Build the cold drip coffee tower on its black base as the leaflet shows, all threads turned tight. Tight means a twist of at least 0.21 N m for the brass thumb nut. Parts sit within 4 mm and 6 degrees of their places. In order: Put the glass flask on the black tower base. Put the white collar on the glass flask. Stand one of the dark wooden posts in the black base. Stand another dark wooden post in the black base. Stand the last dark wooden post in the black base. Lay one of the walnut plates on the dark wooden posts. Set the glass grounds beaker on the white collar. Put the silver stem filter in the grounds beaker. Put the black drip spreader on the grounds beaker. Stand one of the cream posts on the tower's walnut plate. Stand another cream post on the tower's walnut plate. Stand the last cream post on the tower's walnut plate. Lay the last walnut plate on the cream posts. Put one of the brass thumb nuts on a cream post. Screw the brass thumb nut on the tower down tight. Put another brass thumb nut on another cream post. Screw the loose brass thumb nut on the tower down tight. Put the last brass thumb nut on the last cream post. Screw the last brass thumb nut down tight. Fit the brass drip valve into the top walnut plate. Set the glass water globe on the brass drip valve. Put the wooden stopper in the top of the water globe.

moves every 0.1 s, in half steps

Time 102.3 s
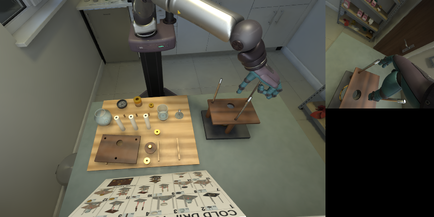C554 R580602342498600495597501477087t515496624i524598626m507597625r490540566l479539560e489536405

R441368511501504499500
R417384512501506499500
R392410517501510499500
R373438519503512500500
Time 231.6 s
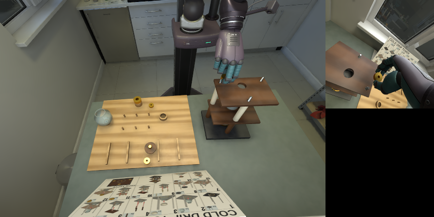C554 R552584344498600499495499400019t516530624i523565625m505563625r490543556l478542551e536501454

R641482529500452500500
R641480529500452500500e500502494
R633482527500454500500e499504487
R617488525500458500500e497506483
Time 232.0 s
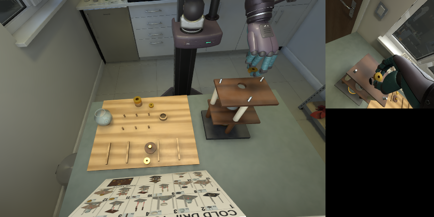C554 R575582349498600498521499402019t516530624i523565625m505563625r490543556l478542551e536501454

R590504521500468500500e499506479
R562526515499478499500e502508476
R535542510499486499500t500515495
R517546506
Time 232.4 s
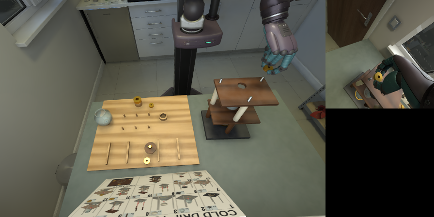C554 R587584351498600498536499407019t516530624i523565625m505563625r490543556l478542551e536502450

R504536504
hold
R497508503
hold
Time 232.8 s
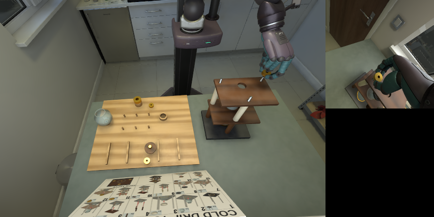C554 R588589351499600498537498407019t515529624i523564625m505563625r490543556l478542551e537502449

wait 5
R496498501
hold
hold
hold
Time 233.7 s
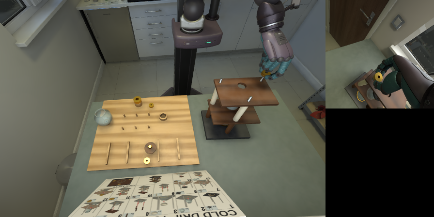C554 R588589351499600498537498407019t515529624i523564625m505563625r490543556l478542551e536503448

R497500503
R496504501
R496506501
R496510501
R497510503
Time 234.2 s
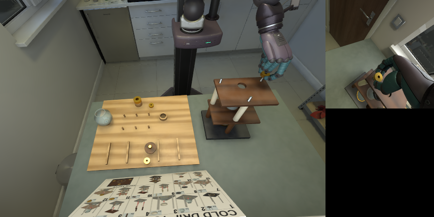C554 R587590351499600498537498407019t515529624i523564625m505563625r490543556l478542551e536503448

R497510503
hold
hold
hold
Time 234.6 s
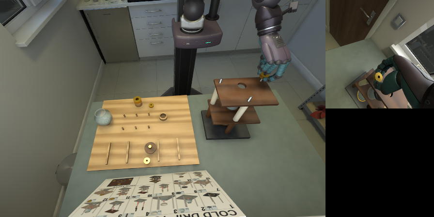C554 R587592351499600498537498407019t515529624i523564625m506563625r490543556l478542551e537503447

R497498503
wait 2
R497504503
R497508503
R497514503
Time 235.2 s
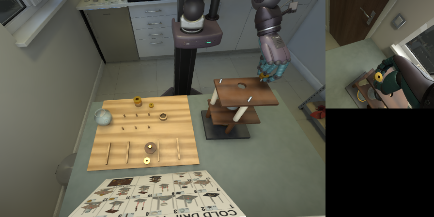C554 R587592351499600498537498407019t515529624i523564625m506563625r490543556l478542551e537503447

R497514503
hold
R497504503500504497500
R496500501500516497500
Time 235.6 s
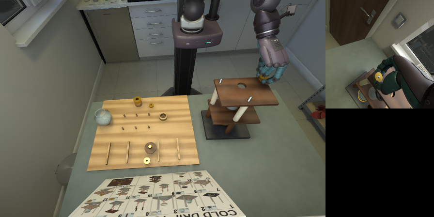C554 R587594351499600498537498407019t515530624i523565625m506563625r490543556l478542551e537503447

R497498500501534499500
R499498501500558500500
R499498501500580500500
R499496501499602501500
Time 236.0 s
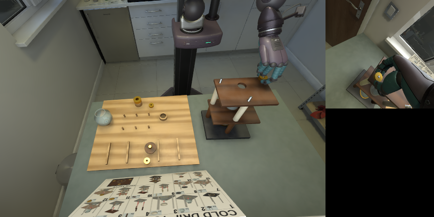C554 R587594351499600499513499401019t515530624i524565625m506563625r490543556l478542551e545502449

R499496501499616501500
R499498501499626501500e581526465
R499498501497630500500t502515496i499491497m500492497
R499498501497630500500
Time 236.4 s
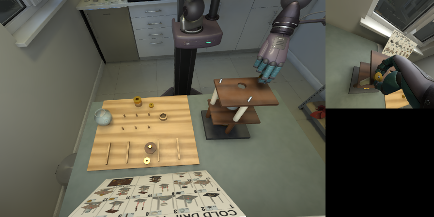C554 R588594351498600500450499413019t514529624i524564625m506563625r490543556l478542551e557505445

R497498500499630501500
R499498501499630501500
R497498500501628501500
R497498500500624500500t504517495i499493498
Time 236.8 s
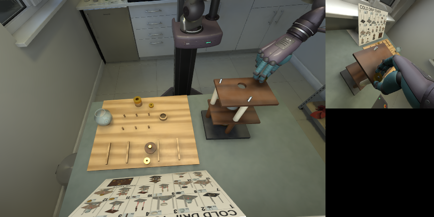C554 R588594351498600500406498467019t514529624i524563625m506563625r490543556l478542551e570515435

R497498500501614499500
R497498500500594500500
R497500500501572499500
R497500500501546499500
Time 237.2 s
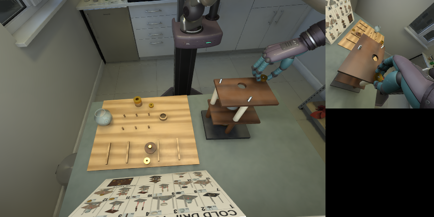C554 R588594351498600501402498521019t514529624i524564625m506563625r490543556l478542551e576526424

hold
hold
hold
hold
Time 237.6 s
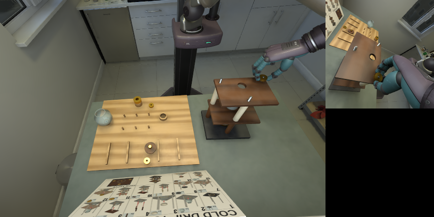C554 R588594351498600502405498532019t514529624i524564625m506563625r490543556l478542551e577529422

R496496501497488497500t503512497i499494498m500494498
R494494503496472496500t501504499i500498499m500498499
R496492504496446496500t500499500i500501500m500501500e478450541
R497492503497422497500t500497500i500503500m500503500e470438552
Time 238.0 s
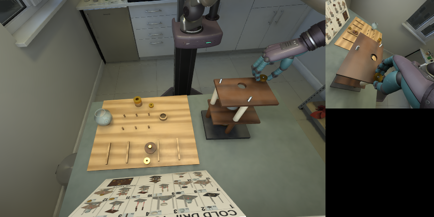C554 R587594351499600500402499520021t515527624i524565625m506564625r490543556l478542551e575525425

R497492503499396499500t500496500i500505500m500505500
R499492504500376500500i500503500
R499494504500364500500
R499496504500358500500i500501500m500502500r500499502l500500502
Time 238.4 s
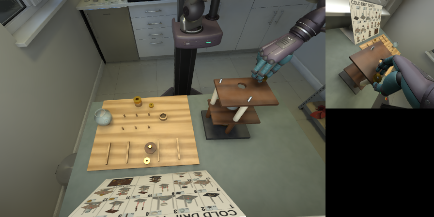C554 R587593350500600500408500461029t515524624i524568625m506568625r490543556l478542551e568513436

R499496504500356500500r500498506l501498505
R499496504499358499500r500499504l501496505
R497496503497364500500r500497504l501498505
R496496501497374500500i499501500r500498504l500500503
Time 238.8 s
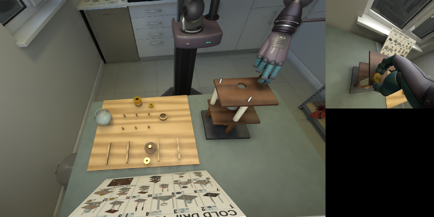C554 R587593351500600501462501408031t515524624i524569625m506570625r490541561l479539556e555504447

R497496500499382499500m501501500l500500503
R497494500499390499500
R497494500499394499500r500501501e398508477
R496494501497394497500r500501501
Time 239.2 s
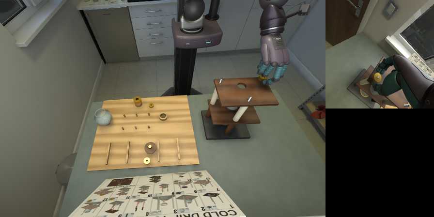C554 R587593351499600501516502401032t515524624i523570625m507571625r490539565l478539559e542503448

R494496500500392497500r500501501
R494494500499386496500
R494494500499376496500
R496496501500370494500
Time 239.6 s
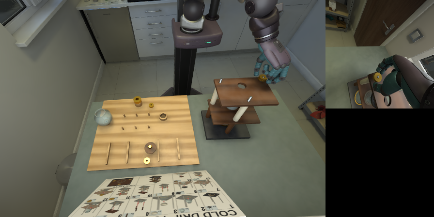C554 R587593351498600501569502428032t515524624i523570625m507571625r490540566l478539559e522510437

R496496501500372494500
R496500501501384496500
R496502501501406496500
R499506501503432497500
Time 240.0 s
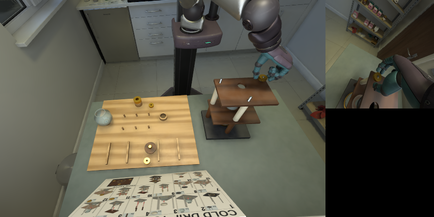C554 R587593351499600499600501493032t515524624i523570625m507571625r490540566l478539559e510526421

R499504501501460499500e496546459
hold
hold
hold
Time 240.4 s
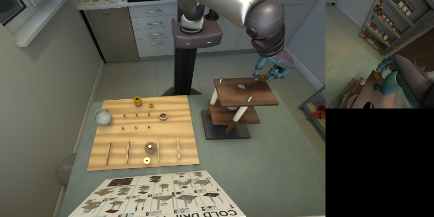C554 R587594351500600500599500510032t515524624i523570625m507571625r490540566l478539559e509532416

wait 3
R500498503
R501498504
hold
hold
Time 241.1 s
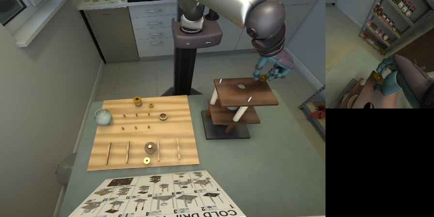C554 R587594351500600500599500510032t515524624i523570625m507571625r490540566l478539559e509532416

hold
R499498501500506500500t500502500m500498500
R499498501500514500500t500505500i500497500m500496500
R499498501500534500500m500496500
R499498501500556500500t500504500m500496500
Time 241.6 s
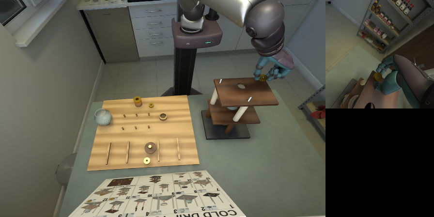C554 R587594351500600500600500504025t515527624i523568625m507567625r490540566l478539559e509530418

R499498501500584500500t500504500i500497500m500496500
R499496501499606499500t500499500m500495500
R500496503499620499500i500497500m500498500
R500496503499626499500t502504499i500501500
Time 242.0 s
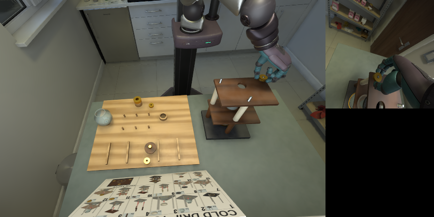C554 R587594350499600501589501454023t514527624i523566625m507564626r490540566l478539559e514517430

R499496501499622499500t502513497i500499499m499497498r500500498l501501498
R497494500497616500500t503519495i499495499m499493497r500500497
R499492501497610500500i499494499m499491497l501500497
R500492500497608500500r500500497l500500498
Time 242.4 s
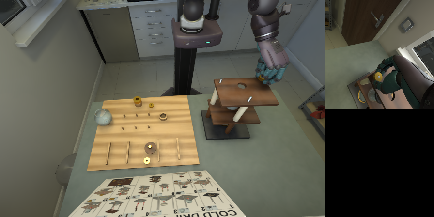C554 R587594351500600502544502410020t515530624i523565625m506565625r490540563l479540557e535504444

R500494500497608500500t502516495i499494498m500492497r500500497l500500498
R500494500497614500500r500500497l500500498e596500518
R500496500496622501500r500500497l501501498
R500496500497628503500
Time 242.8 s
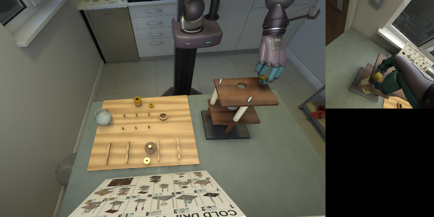C554 R587594351501600502485502401020t514530624i523565625m506564625r490540560l479540554e551503449

R500496500497630503500r500501497l500501498
R500496500497632503500
R500496500499632504500
R499496501500632503500r499501499l500501498
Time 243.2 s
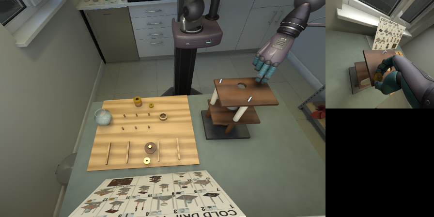C554 R588594351501600500424501435020t513530624i523565624m506564625r491541557l479541552e564509442

R499496501500632503500
R499496501501626501500
R499496501501616501500r500502499e543582418
R499496501501594501500
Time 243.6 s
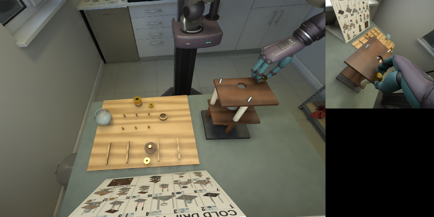C554 R588594351501600499400501499020t513530624i523565624m506565625r490542556l478542551e575520430

R499496501501572501500
R497496503501546501500
hold
hold
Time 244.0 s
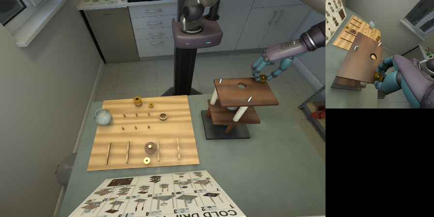C554 R588595351500600499405500530020t513530624i523565624m506565625r490543556l478542551e577527423

hold
hold
R497496503500488500500t503510498i500497500m500494498
R497494503500474500500t501503499i500499500m500498499
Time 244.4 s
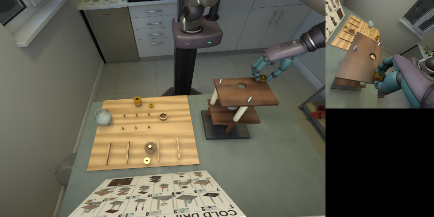C554 R588595351500600500405500531020t513530624i523565625m506565625r490543556l478542551e577527423

R497492503500448500500t500499500i500501500m500501500
R499492501500422500500t499497500i500503500m500503500
R500492503500396500500t499497500i500505500m500504500
R500494506500376500500i500501500
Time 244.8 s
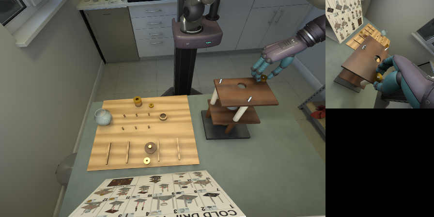C554 R588594350500600500400500496027t513526624i524568625m506568626r490543556l478542551e574520430

R500496506500362500500
R499496504500356500500t501498500i500499500m500501500r500499502l500499501
R499496504500354500500i500501500r500496504l500498505
R497496503499356501500t502498500i500502500r500499505l500499504
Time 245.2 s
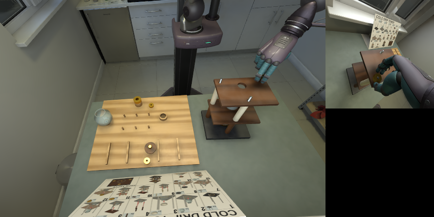C554 R588593350500600501424501436029t513525624i523568625m506570626r490542557l478541551e563508443

R497496503497366500500r500499503l501498504
R497496503497376500500r500501504l501499504
R497496503499384499500l501499504e414484509
R497496500499390499500i500501500r500501503
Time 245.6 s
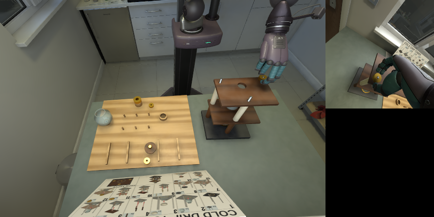C554 R588593351499600501494501400031t515523624i524569625m506570626r490541563l479539558e550503449

R497496500499394499500r500500502
R496496499499394499500l500500501
R496496501500392497500r500499501
R496496501500386497500e356558422
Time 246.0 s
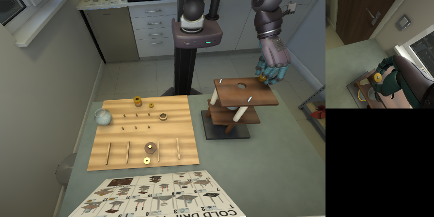C554 R588593351498600501550502413032t515523624i524570625m506570626r490541565l479539560e535504444

R496496501500376494500r500499501
R496494501500368494500
R494494500500372494500
R496498501500382494500
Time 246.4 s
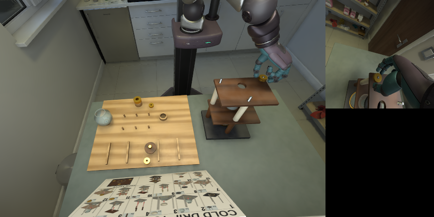C554 R588593351498600500593502464032t515523624i524570625m506570626r490540566l479539560e514518429

R496502501501406496500
R497506503503430497500
R499504501501458499500
R500502503501478499500
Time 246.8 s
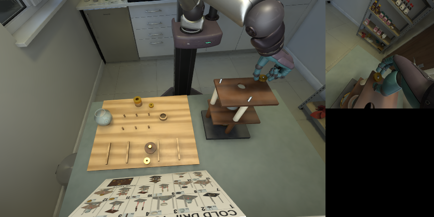C554 R587594351500600500600500508032t515523624i524570625m506570626r490540566l479539560e511530417

hold
hold
hold
Rt500501500m500498499
R500498503500506500500t500504500i500497500m500494499
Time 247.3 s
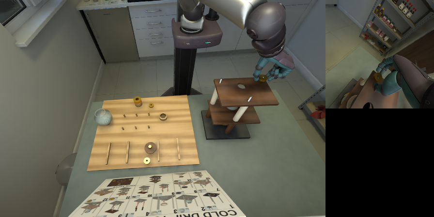C554 R587594351500600500599500512032t515523624i524570625m506570626r490540566l479539560e511531416

R499498501500514500500m500495500
R499498501500534500500t500504500i500497500m500496500
R497498503500556500500t500504500i500497500m500496500
R497498503500584500500t500499500i500497500m500495500
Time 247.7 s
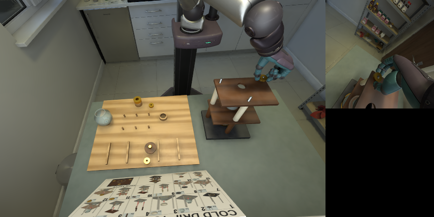C554 R587594350500600500600500498023t514527624i524567625m506564625r490540566l479539560e511527420

R499496504500606500500i500497500m501500500
R499496501499622501500i500496500m500500499
R499496501499628501500m500500499
R497496500497624500500t501505499i499500500m499496499
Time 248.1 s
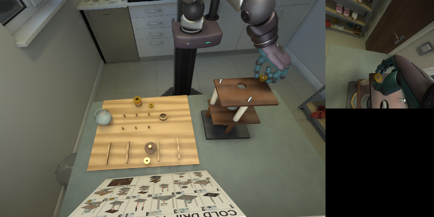C554 R588594351499600501581502441024t515526624i524564625m506565625r490540566l479539560e520512434

R497494500496614499500t501511498i499497499m500493498r500500498l500501498
R497494500496606499500t502517496i499494498m500491497r500500497l501500497
R499492501497604500500t502517496i499493498r500500497l501500497
R499494501497602500500i499493498m499491497r500500497l501501497
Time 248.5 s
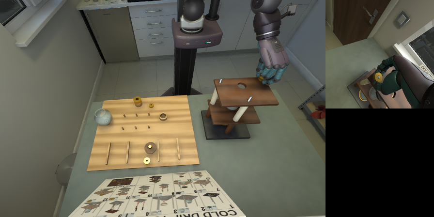C554 R587595351500600501533501406020t515528624i523563625m507563625r490540563l479539557e541503446

R499494501497608500500m499490497r500500497l501500497
R499496501497616500500t502517495r500500497l500500498e588508504
R499496501497624500500i499493498r500500497l500500498
R499496501497630503500
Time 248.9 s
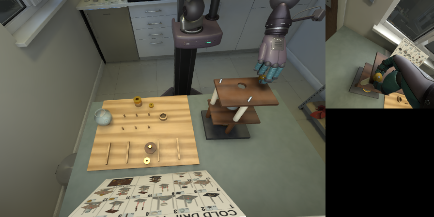C554 R588595351501600501473501404020t514528624i523563625m506563626r491540560l479540554e555503449

R500496503497632503500r500501498l500501498
R500498503500632503500
R500498503500632503500
R500498503501632501500r499501499l500501499
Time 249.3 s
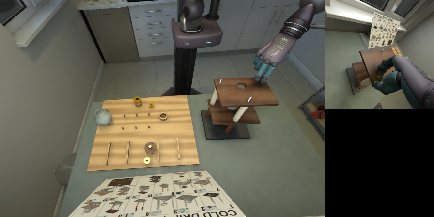C554 R588594351501600500422501438020t514528624i523563625m506563626r491541558l479540552e568510441

R500498503501628501500
R499498501501620501500
R499498501501602501500m499489495r500501499
R500498503503580500500
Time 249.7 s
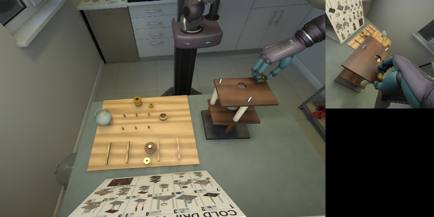C554 R587594350500600499400500508019t513528624i523562625m506563626r490542557l478541551e578522429

R500498503503554500500
hold
hold
hold
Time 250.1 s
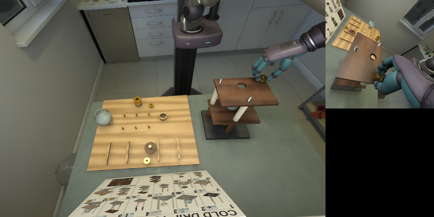C554 R588595350499600499405500531019t513528624i523563625m505563626r490542556l478541551e579528424

hold
R500498503501488499500t503514496i499494498m500490495r500501499
R500496503501474499500t501507498i500498499m500495498
R500494503501448499500t500499500i500501500m500501500r500499500e484462532
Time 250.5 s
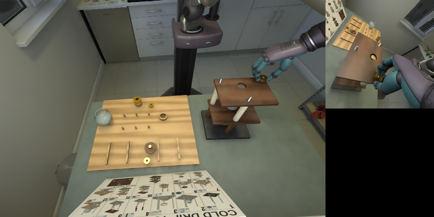C554 R588595350500600500404500527020t514528624i523563625m505564626r490543556l478541551e579527425

R499492504501424499500t500497500i500502500m500503500r500499500
R499492504500400500500t500496500i500504500m500504500
R500494506500384500500t500495500i500505500m500507500r500500503l500499502
R500496506500374500500t501498500m501505499r500499504l500498505
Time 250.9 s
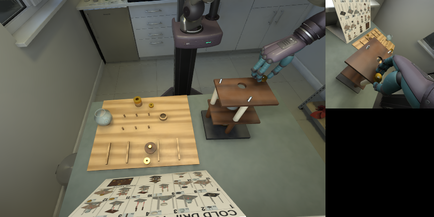C554 R588594350500600500402500481029t514524624i524568625m505569626r490542557l478541552e574517434

R499498504500372500500m501502499r500499507l500499504
R499498504500370500500
R497498503499372501500r500499504l500500502
R497496503499370501500r500500502
